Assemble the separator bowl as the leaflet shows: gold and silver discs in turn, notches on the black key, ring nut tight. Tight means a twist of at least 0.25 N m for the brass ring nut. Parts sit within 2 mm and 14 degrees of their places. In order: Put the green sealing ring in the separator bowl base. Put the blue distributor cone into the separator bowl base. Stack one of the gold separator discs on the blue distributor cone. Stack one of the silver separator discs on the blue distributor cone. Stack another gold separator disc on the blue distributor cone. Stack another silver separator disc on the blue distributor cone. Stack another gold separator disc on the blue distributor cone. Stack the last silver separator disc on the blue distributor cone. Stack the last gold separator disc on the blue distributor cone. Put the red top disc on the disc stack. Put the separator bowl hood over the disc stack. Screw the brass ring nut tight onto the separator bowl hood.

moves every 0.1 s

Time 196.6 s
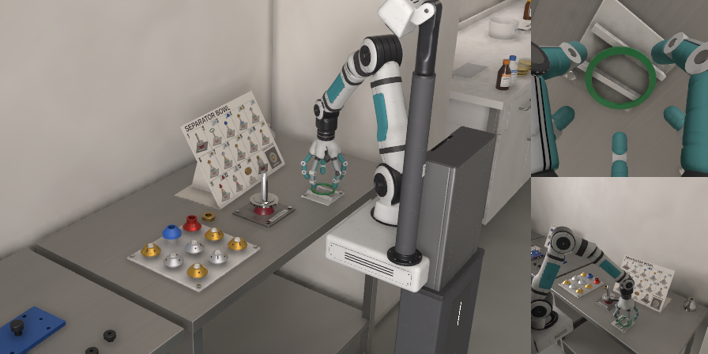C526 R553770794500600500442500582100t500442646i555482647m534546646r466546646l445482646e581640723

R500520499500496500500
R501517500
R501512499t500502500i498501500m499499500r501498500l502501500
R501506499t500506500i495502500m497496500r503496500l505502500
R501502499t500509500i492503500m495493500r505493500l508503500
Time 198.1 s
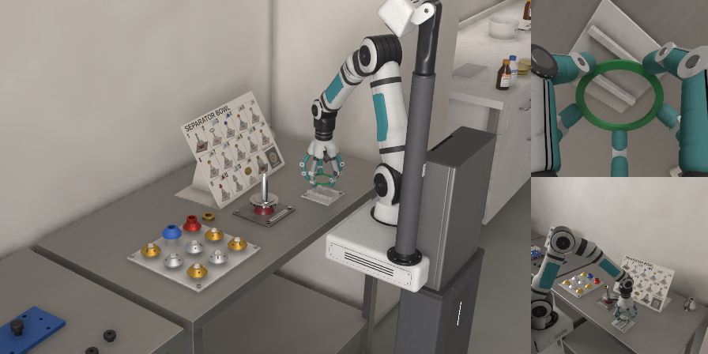C526 R550767792500600500438500579080t500453646i545485646m528538646r472539646l455485646e581639722

R477464484500495500500
R471465480499494500500
R468468478499493500500
R466471477500493500500
R465474476500494501500
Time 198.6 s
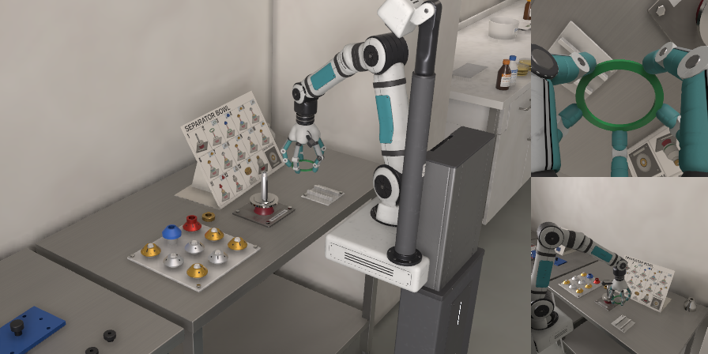C526 R533749781501600501429500570080t500453646i545485646m528538646r472539646l455485646e582635709

R464477475499494501500
R462480474499493500500
R460486474499493500500
R461491474499494501500
R464497476500495501500
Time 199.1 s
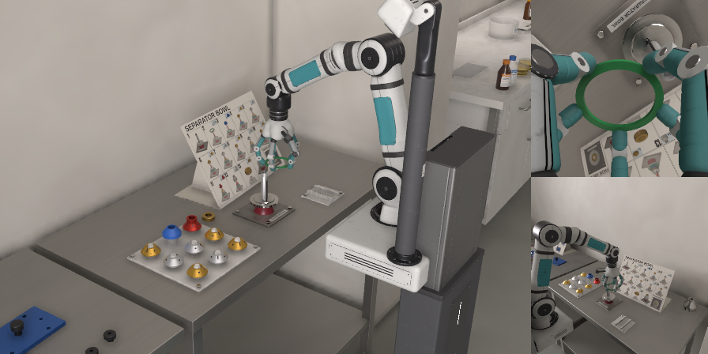C526 R511741767500600500421500561080t500453646i545485646m528538646r472539646l455485646e579634704

R469501479500497501500
R478503484
R486502490
R494500495
hold
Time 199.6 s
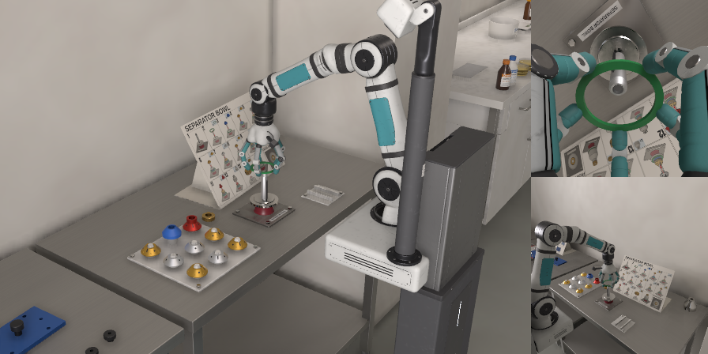C526 R501743760500600500420500560080t500453646i545485646m528538646r472539646l455485646e574635705

hold
hold
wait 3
R502499501
hold
hold
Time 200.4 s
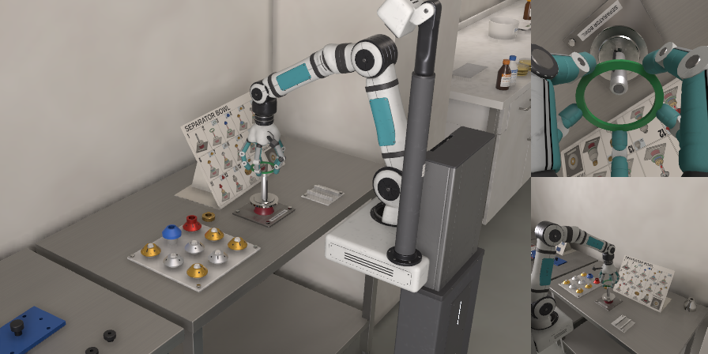C526 R501743761500600500420500560080t500453646i545485646m528538646r472539646l455485646e574635705

hold
R502503499500497500500
R503508498500495500500
R503512498500496500500i490503498m494490498r505490498l511505498
R502514499500497500500
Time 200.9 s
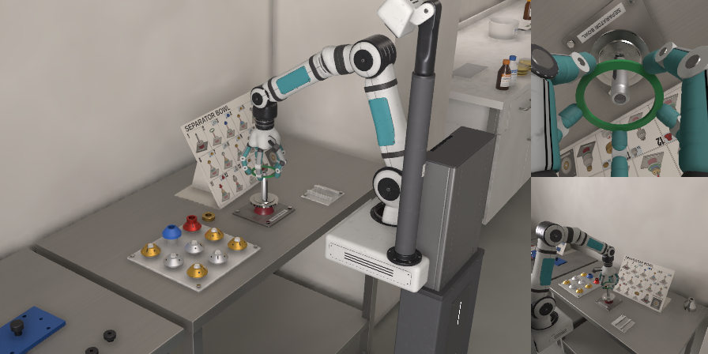C526 R502746760500600500417500556080t500453646i545485646m528538646r472539646l455485646e573636705

R501517499
R502519500
R502521500
R501523500
R501524500
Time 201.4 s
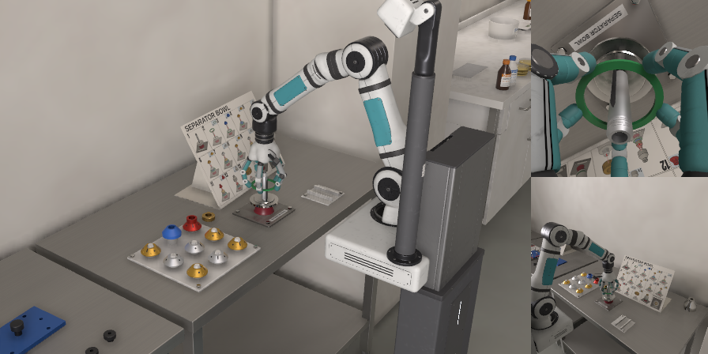C526 R502759760500600500416500555079t500453646i545485646m528538646r472539646l454485646e569638709

R502523500
R502518500
R501513500
R501510500
R501507500t500506499i492503499m495493499r504493499l508503499
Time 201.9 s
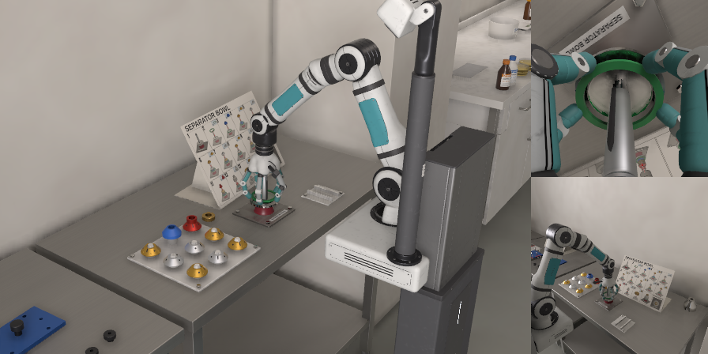C526 R502768760500600500416500555079t500453646i545485646m528538646r472539646l454485646e564640712

R501503500t500502500i497501500m498498500r501498500l503501500
Rt500499500i501500500m501500500r500501500l499500500
hold
Rt500499500i501500500m501500500r499500500
Rt500499500i501500500m500501500r499500500l499500500
Rt500497500i503499500m501503500r498502500l497499500
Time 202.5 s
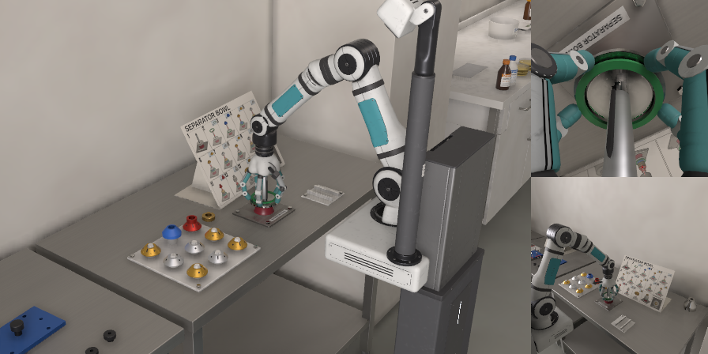C526 R502769760500600500416500555084t500450646i547484646m529540647r470540646l453484646e564640712

Rt500497500m502503500r498503500l496499500
Rr499502500l498499500
hold
Rt500499500i501500500
Ri501500500
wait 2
R502491500
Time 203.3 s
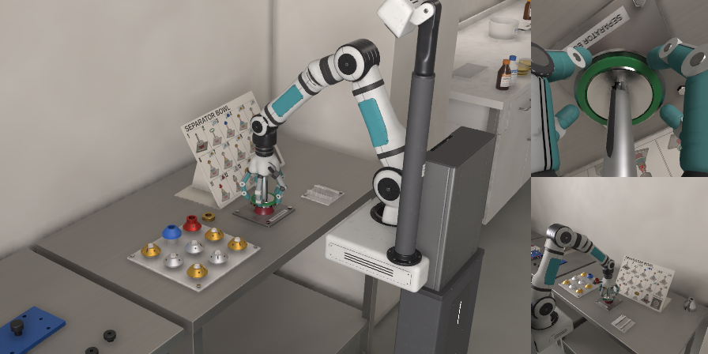C526 R502768760500600500416500555089t500447646i550484646m531542647r469542646l450483646e564640712

R502482500
R501470500
R501461500t500502500i499501500m499499500r501499500l501501500
R501453500t500505500i495502500m497496500r503496500l505502500
R500451498500500501500
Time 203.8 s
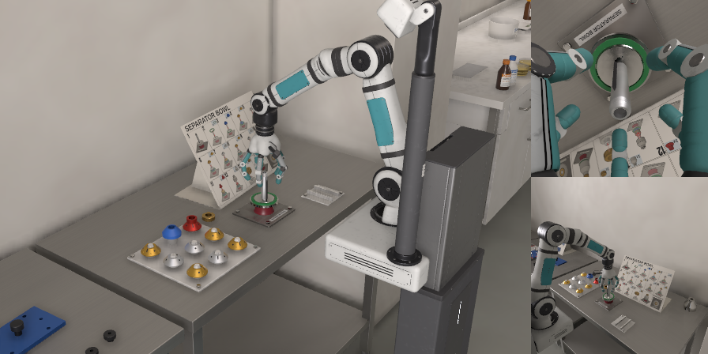C526 R502748760500600500416499555085t500450646i548485646m530541647r471541647l452484647e572636706

R491462490503497504500t500505500m497496500r503496500
R483476481505494508500t500505500i495501500m497496500r503496500l505502500
R481488478507491510500t500505500i495501500m497496500r503496500l505502500
R483496480507489510500t500502500i496501500
R485500481507488510500t500506499i492503498m494493498r505493498l508503498
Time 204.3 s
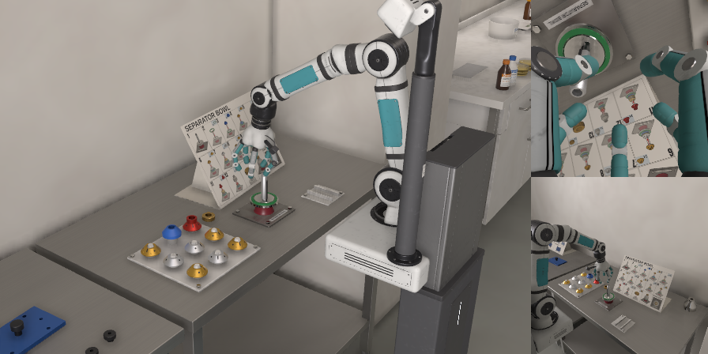C526 R492739750483598510411481540072t500456646i541486646m526535647r474535647l459487646e580633698

R485502482507488511500t500500501i500501500m499500500r500499500l501500500
R485503482507488511500t500501500i501500500m500501500
R485503482508488511500t500498500m502502501r498502501
R485503482508488510500i501499501
R486503482508488510500
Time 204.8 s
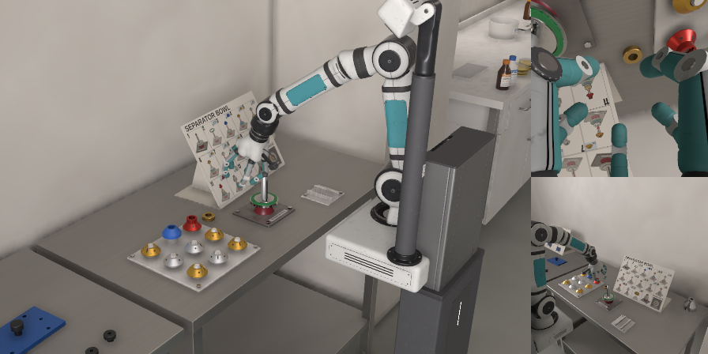C526 R482741740462591518410459515070t500457646i541487646m526535647r475534647l460487646e586632693

R485504482508487510500
R483504480507487509500
R480504478506485506500
R478505476505484502500
R476506475504484500500
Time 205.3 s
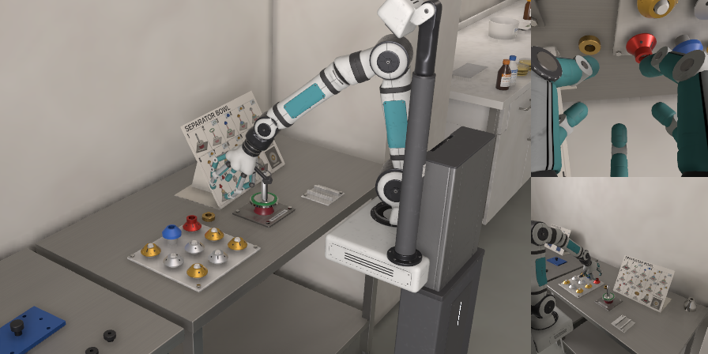C526 R470744728448584516415450484070t500457646i541487647m526535647r475534647l459487646e583632692

R475505475504483500500
R476506475505483501500
R476506476506483501500
R476507476507484500500
R475508476507485500500
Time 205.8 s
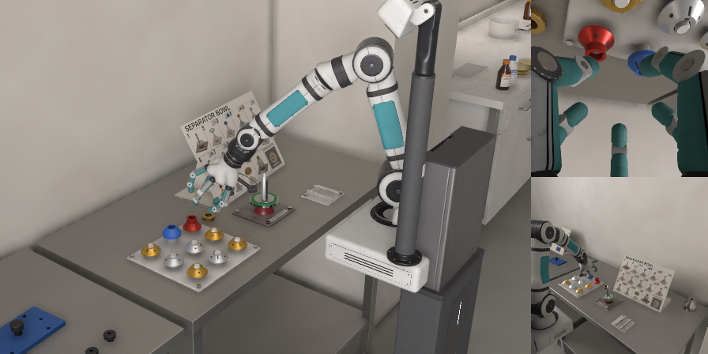C526 R456748714444583509425454453070t500457646i541487647m526535647r475534647l459487646e572634693

R473511478506488501500
R474514481504491501500
R481514488502495500500
R489511495
R496505499
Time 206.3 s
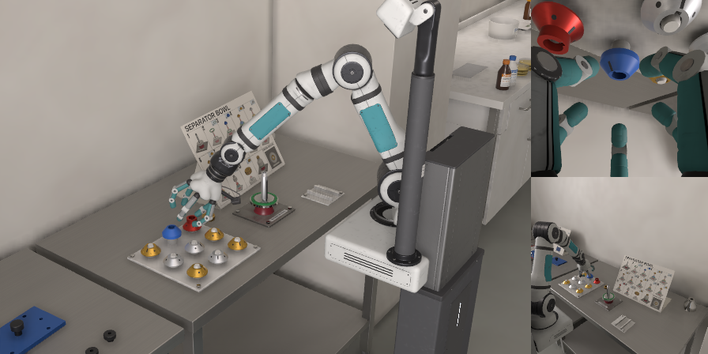C526 R444755707443582507431457442070t500457646i541487647m526535647r475534647l459487646e559639693

hold
hold
hold
R497502501500500498500
R493505502500500495500
R490506502499500490500
